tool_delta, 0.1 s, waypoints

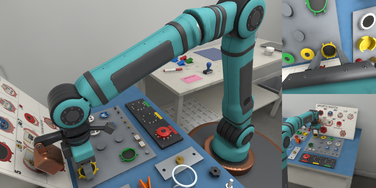R -174 463 342, 0 100 0, 48 0 -88, 49. Camera 1302, -2 53 85, 100 3 0

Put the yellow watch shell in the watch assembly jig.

R561474469500500500498
